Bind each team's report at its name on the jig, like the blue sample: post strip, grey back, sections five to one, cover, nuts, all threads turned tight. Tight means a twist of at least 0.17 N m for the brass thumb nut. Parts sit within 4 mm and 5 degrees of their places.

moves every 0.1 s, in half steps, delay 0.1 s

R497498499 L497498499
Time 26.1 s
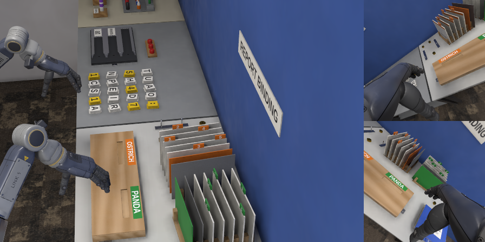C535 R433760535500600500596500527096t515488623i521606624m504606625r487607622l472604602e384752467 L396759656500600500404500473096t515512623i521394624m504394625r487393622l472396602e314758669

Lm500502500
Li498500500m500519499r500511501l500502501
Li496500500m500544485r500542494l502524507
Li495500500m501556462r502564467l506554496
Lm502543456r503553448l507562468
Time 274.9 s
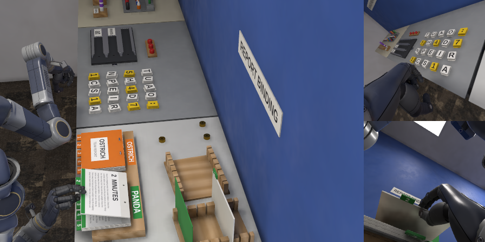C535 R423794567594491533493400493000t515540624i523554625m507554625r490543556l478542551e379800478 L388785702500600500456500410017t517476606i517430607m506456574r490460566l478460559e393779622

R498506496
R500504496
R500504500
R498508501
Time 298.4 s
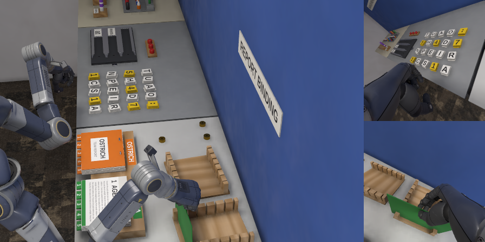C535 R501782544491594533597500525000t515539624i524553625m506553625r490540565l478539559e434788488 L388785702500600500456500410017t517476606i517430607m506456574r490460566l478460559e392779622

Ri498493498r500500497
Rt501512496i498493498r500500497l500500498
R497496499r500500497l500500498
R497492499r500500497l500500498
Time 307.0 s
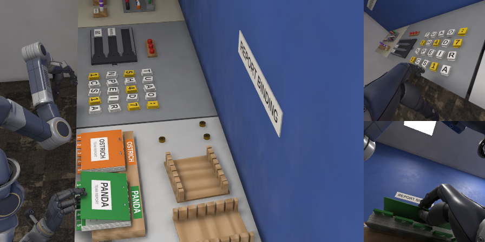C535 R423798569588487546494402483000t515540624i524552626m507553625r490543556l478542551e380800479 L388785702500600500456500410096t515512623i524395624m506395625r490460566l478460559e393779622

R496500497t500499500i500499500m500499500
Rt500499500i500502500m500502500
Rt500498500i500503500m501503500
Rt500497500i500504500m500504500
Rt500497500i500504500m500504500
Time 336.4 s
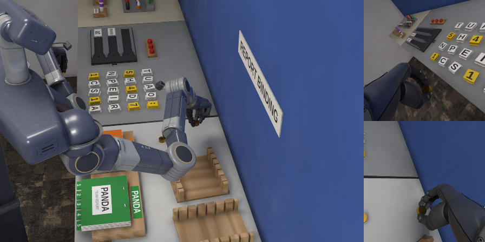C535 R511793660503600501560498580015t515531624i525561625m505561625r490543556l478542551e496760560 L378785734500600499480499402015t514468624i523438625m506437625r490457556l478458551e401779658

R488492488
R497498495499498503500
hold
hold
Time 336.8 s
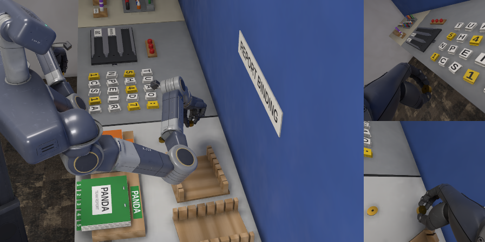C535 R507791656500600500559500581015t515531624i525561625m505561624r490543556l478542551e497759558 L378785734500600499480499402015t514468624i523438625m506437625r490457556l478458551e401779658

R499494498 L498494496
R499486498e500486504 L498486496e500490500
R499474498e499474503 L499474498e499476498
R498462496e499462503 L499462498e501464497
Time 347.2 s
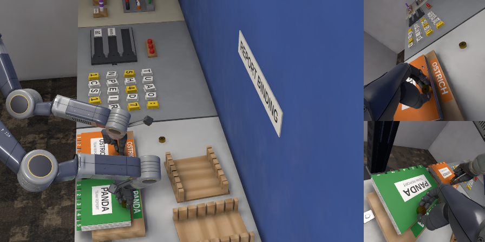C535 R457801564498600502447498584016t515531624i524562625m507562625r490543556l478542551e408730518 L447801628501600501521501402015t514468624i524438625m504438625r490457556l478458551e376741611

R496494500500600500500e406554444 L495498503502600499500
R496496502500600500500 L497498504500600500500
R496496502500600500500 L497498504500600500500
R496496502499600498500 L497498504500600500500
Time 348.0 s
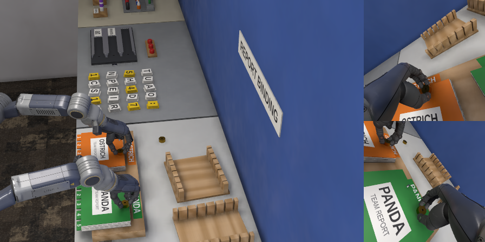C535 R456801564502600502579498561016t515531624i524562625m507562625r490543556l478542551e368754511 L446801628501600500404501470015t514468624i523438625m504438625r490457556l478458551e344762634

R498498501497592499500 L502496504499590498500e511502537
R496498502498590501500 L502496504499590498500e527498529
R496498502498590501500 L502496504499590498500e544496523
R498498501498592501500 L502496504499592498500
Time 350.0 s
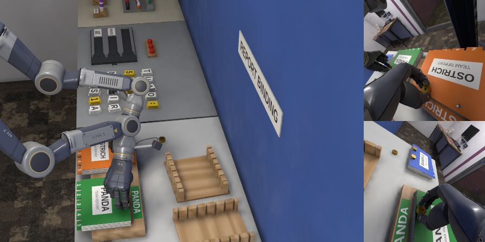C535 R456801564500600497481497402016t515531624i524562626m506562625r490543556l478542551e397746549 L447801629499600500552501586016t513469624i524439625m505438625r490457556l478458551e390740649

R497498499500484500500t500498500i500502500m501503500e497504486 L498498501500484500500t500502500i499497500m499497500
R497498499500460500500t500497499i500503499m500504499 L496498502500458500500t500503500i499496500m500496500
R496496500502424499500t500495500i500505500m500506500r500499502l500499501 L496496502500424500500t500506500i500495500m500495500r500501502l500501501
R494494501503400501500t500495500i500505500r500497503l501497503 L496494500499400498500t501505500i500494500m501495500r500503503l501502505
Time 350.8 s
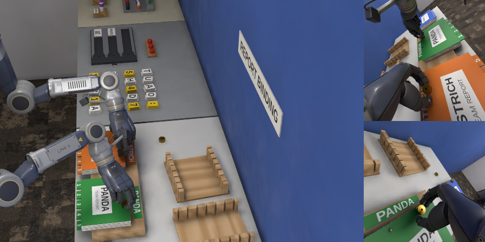C535 R456800564500600500575500434030t515524625i524569626m507569626r490541561l478540555e379757531 L446800629500600500452500588031t514476624i523430625m505431625r490460561l478460556e364757646

R501498497500400500500r500500502 L501498497499400498500r500500502l500500502
R501498497499406498500r500500502l500500501 L499500498499406498500r500500502e442512481
R499500498500406500500r500500502l500500501e476496465 L499498498500406500500r500500502e458506474
R498502496500406500500r500500502 L500498500500406500500r500500502e476500469
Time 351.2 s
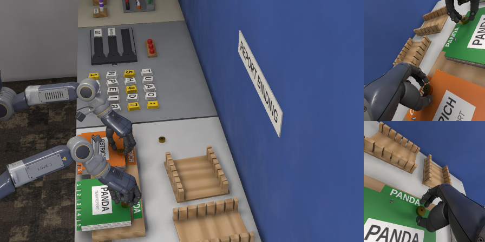C535 R456800564500600499600500503029t515525624i524569626m507569626r490540564l479539559e362760526 L446800629500600500405500531029t515475624i523431625m506431625r490460564l478461559e347762642

R499500494500404500500r500500502 L502498499499404498500r500500502e491496460
R500500496501402502500 L498500496500402500500e509492449
R500500496501400502500 L496502495501398502500
R499500498501396502500 L496502495501394502500
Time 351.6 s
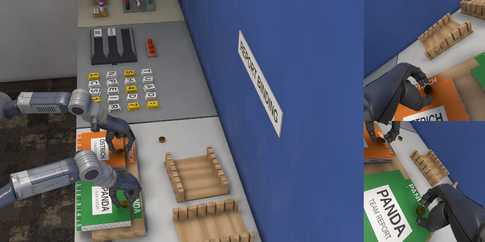C535 R456800564500600499573501569029t515525624i524569626m507569626r490540566l478539559e368754511 L447800629501600500408501460029t515475624i523431625m506431625r490460566l478461559e344762634

R500498500501392502500 L496500497500392500500
R501496502500390500500 L496500497500392500500
R500494504500390500500 L496500497499390503500
R500494504501392502500 L497498499499390503500
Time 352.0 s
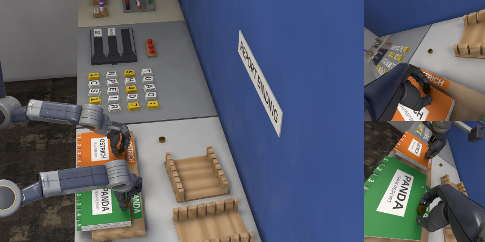C535 R456800563500600499500501600029t515525624i524569626m507569626r490540566l479539559e388741505 L446801628501600500465501406029t515475624i523431625m506431625r490460566l478461559e356755620

R499498503503392501500 L498498501500392500500
R497504504502392499500 L499504503500394500500
R497504504500424500500 L499502503500424500500
R496500502500468500500 L499498503500468500500
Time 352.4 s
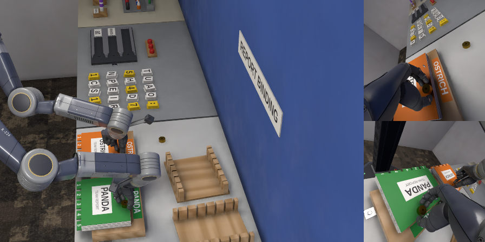C535 R456801564500600500429500571029t515525624i524569626m507569626r490540566l479539559e409730519 L447801628501600501542500409029t515475624i523431625m506431625r490460566l478461559e378740612

R495498498 L494498501
L493496499
hold
hold
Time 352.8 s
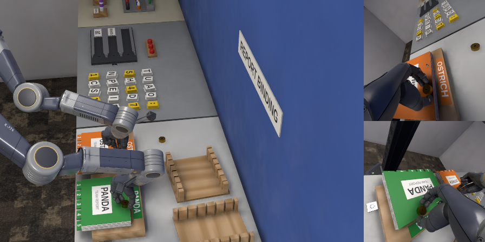C535 R456801564500600500425500566029t515525624i524569626m507569626r490540566l479539559e411728523 L447801628501600501548500412029t515475624i523431625m506431625r490460566l478461559e383736612

hold
R499500503 L499502503
R498500501
hold
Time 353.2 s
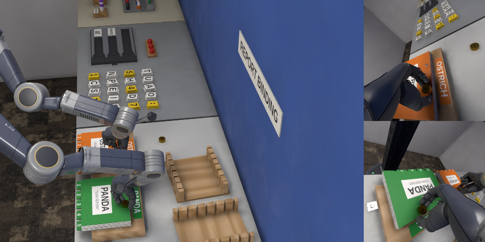C535 R457801564500600500425500566029t515525624i524569626m507569626r490540566l479539559e412728523 L447802628501600501548500412029t515475624i523431625m506431625r490460566l478461559e383736613

R496498502
hold
Rt500505500i500494500m500494500 Lt500495500i500504500m500504500
R496496502499502498500 L497498504498502501500
R496496502497504499500t500505500i500494500e503494496 L497498504498504501500t500495500m500504500
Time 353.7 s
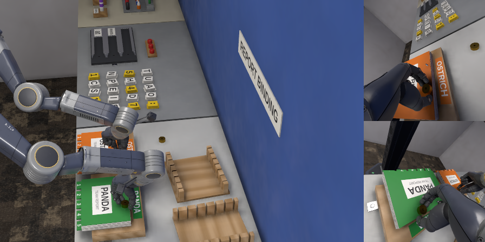C535 R457802564500600500425500566028t515525624i524568626m507568626r490540566l479539559e412728524 L447801628501600501548500412028t515474624i523431625m506432625r490460566l478461559e383736613

R496498502498506501500t500501500i499498500m500498499 L496498502498504501500t500497500i500504500m500503500
R498496501500516500500t501508497i499495498m499495497r500500499l500500499 L496496502500516500500t501490497i500504499m500504498r500500499e487508491
R496496502502548499500t502515495i498492497m499492496r500500497l501500497 L496496502499548498500t503474490i499512496m500512495r500500497l501500498
R496496502502578499500t501512496i499493497m499494497 L496498500499578498500t505463482i498516494m499517492
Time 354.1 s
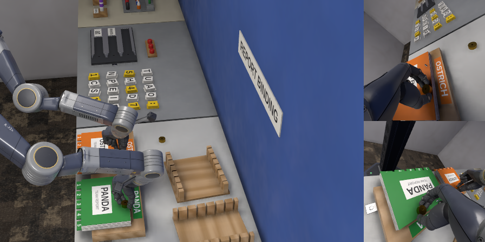C535 R457801564500600499429501571019t515530624i524564626m506564625r490540566l478539559e411728521 L447801628500600500542500409019t515470624i523436625m506436625r490460566l478461559e381737612

R496496500499590498500t501514496i499492498m500493498r500500497l501501497e427542433 L494496501502590499500t504467485i498515495m499515493r500500497l501500497
R496496500499592498500t502517495i499491497m500492497r500500497l501501497 L495496503502592499500t503469486m499516493r500500497
R497496504500592500500t503520493i498489496m500490496 L497496504500592500500t502471488l500500498
R497496504500592500500t503521492i498488496m500489495r500500497l500500498 L498496505499590498500t501474489i498514495m501513494r500500497l500500498
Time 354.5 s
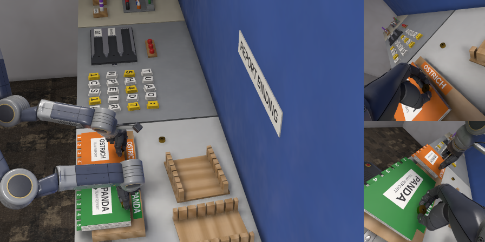C535 R456801563501600499485501599017t514531623i524563625m506563625r490540562l479540556e395738507 L446801628500600500480500402015t516467623i524436625m505437624r490460562l479461556e362751615

R497496504500592500500t503521493m500488496r500501497l500500498e420540486 L497496504499590498500t500478492i498511497m501511496l500500498
R496496502502590499500t503517494i498490497m500490496l500500498 L497496504500592500500t500482494i498509498m501508497r500499497l500499498
R496496502502590499500t503518494r500501497l500501498 L499498503500592500500t499485495i498507498m500507497r500499497l500499498
R496496502500592500500m499491496 L499498503499590498500t499488496i499505498m500506498l500499498
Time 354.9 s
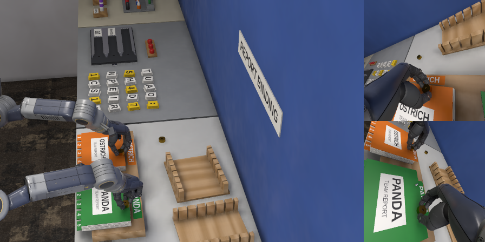C535 R456801564500600499551501586016t514531624i524562625m507563625r490541559l479540553e377747504 L446801628500600500422500437016t516468624i524436625m506437625r490460559l479460554e348760628

R496496502499590498500t502516495i498491497m499492497r500501498 L499498503499588498500t499491497i499504498m500504498r500499498l500499498
R496498502499588498500t502514496i499492498l500501499 L500496504499588498500
R496498502500588500500t502513496m500493497r499501499 L499496503499588498500t500487496i499506498m500507497r499499499l500499499e514500520
R498498501498588501500t502512497i499493498m500494498r499501499 L499498503499588498500t501479493i499510497m500510496r499498500
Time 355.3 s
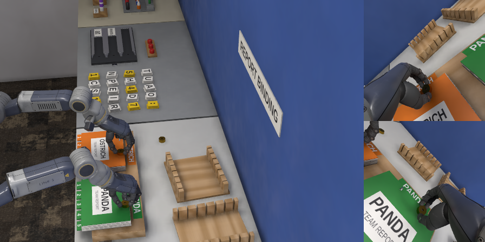C535 R456801564501600500594499535017t514531624i524563625m506563625r490542556l478541551e363758517 L446801628500600500400500499018t515469624i523436625m506436625r490459557l478459551e344762636

R496498502498590501500t502511497i499494498 L499498503500590500500t501475491i499512497m499512495
R496500502498592501500t502510497m500495498e555494518 L498496501500592500500t501475490r500499500
R496500502498592501500t502509497i499495498 L498496501500592500500t501476491i498512496m499512495
R499498503498592501500t502508498i499495499m500495498 L498498501498592501500t500478492i498511496r500500499
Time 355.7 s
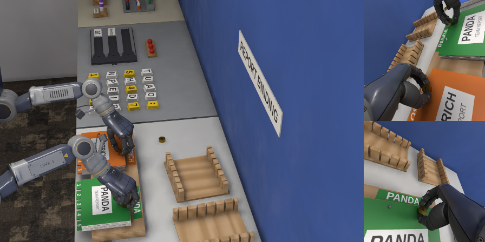C535 R456801564500600500595500469017t514530624i524562625m506563626r490543556l478542551e366760526 L446801629500600500421500562016t516468624i524437625m506437625r490457556l478458551e352761637

R497496504498592501500t502510497 L498498501498594501500t500481493i498510497m500510496
R497496504498592501500t502513496i498494498m500494497 L498496501500594500500t500482494i499508498m500508497
R495498504498592501500m500494498e582464554 L498496501500592500500t499484495i499507498m501507497
R495496503498592501500t502512497 L496498502501592502500t499486496i499507498
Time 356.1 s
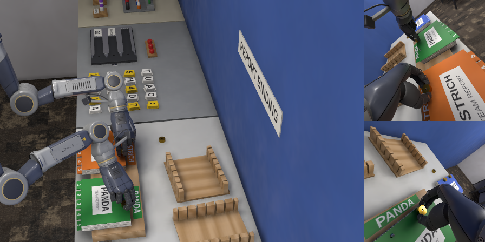C535 R456801564501600500553500415017t514530624i524562626m506563625r490543556l478542551e383755534 L447801629501600500479500598016t516468624i524437625m505437625r490457556l478458551e370755640

R498496501501592502500t503513497i499492498m500493498 L497498499501594502500t499488496i499506498m500506498
R500498500501586502500t503516496i499491498m500492497 L497498499501586502500t499489497
R498498501501554502500 L496498500501554502500i499505499m500505498
Rt503514496i499493498m500493497 L496496500501520502500m500506498
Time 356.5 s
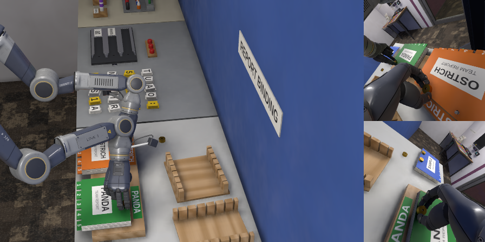C535 R456801564501600500489500401017t514530624i524562625m506563626r490543556l478542551e396748546 L447801629501600499544500590017t515469624i524437625m506437625r490457556l478458551e387743644

R496498500500502500500t502510497i499494498m500494498 Lt499488496i498506498
Rt502507498i499495498m500496498 L496498500
Rt501505499i499497499m500497499 Lt499491497i499504498m500505498
Rt500502500i500499500m500499500 L497498499500498500500t500497499i500501500m500501499
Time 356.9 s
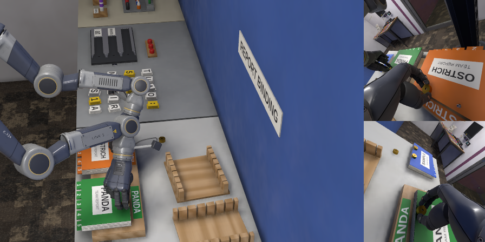C535 R456801564501600500480500402017t514530624i524562626m507563626r490543556l478542551e397747547 L447801629500600499552500586017t515469624i523437625m506437625r490457556l478458551e389741644

R498498501500496500500t499500500i500501500m500501500 L497498499500496500500t500501500i501499500m500499500
R496498502500486500500t500499500i500502500m500502500 L496498500500488500500t500502500i501498500m500498500
R496498502500474500500t500497500i500503500m500503500 L496498502500474500500t500503500i500497500m500497500
R496496500500442500500t500496500i500504500m500504500 L496496502500442500500t500504500i500496500m500496500
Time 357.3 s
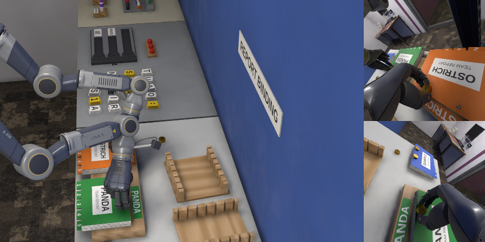C535 R456801564501600500485500401020t514529624i524565626m507565626r490543556l478542551e397747547 L447801629500600499548500588021t515470624i524435625m506435625r490457556l478458551e388742644

R496496500500410500500i499505500m500505500r500500503l500499504e453532440 L496496500500410500500
R496496500498396501500t501498500i499503499m500503499r500499504l500499503 L494496501500396500500i500498500
R496496500498392501500t501499500r500498507l501498506 L496496500500392500500t500502500r500502504l500502504
R497496499500392500500m500499500r500499504l500500503 L497496499500392500500r500501504l500501503
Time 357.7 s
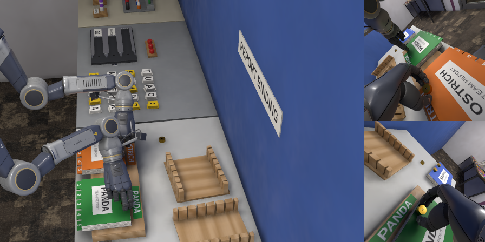C535 R456801565500600500543499410029t514526624i524569626m507570626r490542558l478541553e387753536 L447801629500600500491500600028t515474624i524431625m506431625r490457556l478458551e373753641

R499496498500392500500r500501504l500500503e413526453 L499496498500392500500r500502507l501502506
R501496497500396500500r500500502l500500502 L499496498500396500500l501500503
R501498497500400500500r500500502 L501496497498400501500r500500504l500500503e429514488
R501500497500402500500e463498465 L501498497498402501500r500500502l500500502e446506475
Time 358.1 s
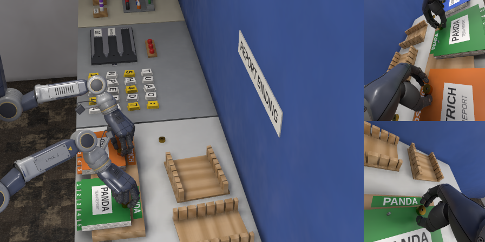C535 R456800564500600500595500468029t515525624i523569625m507569626r490542563l478540557e368759526 L446800629500600500422500562029t515475624i524431625m506431625r490459562l478460556e353761638

R498502496500402500500r500500502l501500501e495482440 L499500498500402500500r500500502e461500466
R499502494500404500500 L499500498500402500500e478494451
R499500494500404500500r500499501 L498500496500404500500r500500502l501500501e495486436
R500500496501404502500r500499501l500499501 L496502495501404502500
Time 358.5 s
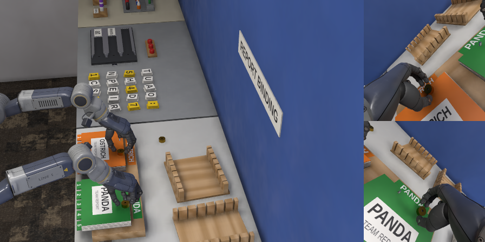C535 R456800564500600499592500540029t515525624i523569625m507569626r490541565l479540559e365756514 L447800629501600499400500493029t515475624i524431625m506431625r490459565l478460558e343761631

R501498497499402503500 L496502495501402502500
R500496500499398503500 L496502497501398502500l500501501
R501496502501394502500 L497502499499394503500
R502496504503392501500 L497498499499390503500
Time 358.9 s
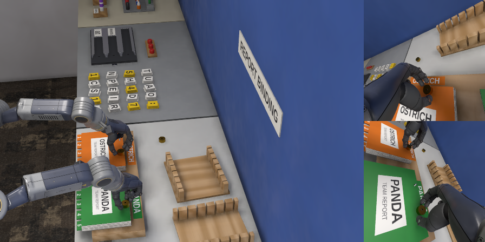C535 R456801564500600498540502592029t515525624i523569625m507569626r490540566l478539560e382743502 L447800628501600499431500428029t515475624i524431625m506431625r490459566l479461559e349756616

R500494504503392501500 L497496499501390502500
R499496503501392502500 L498496501501390502500e616418464
R499502503500390500500 L499502503499392503500
R499504503500404500500 L500504500498406501500
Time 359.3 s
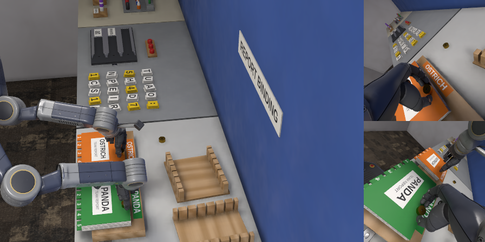C535 R456801564500600499461501592029t515525624i523569625m507569626r490540566l478539560e403732511 L446801628501600500506500400030t515475624i524431625m506431625r490459566l478461560e369741605

R497500504500446500500 L499500503500446500500
hold
L493496499500498500500
hold
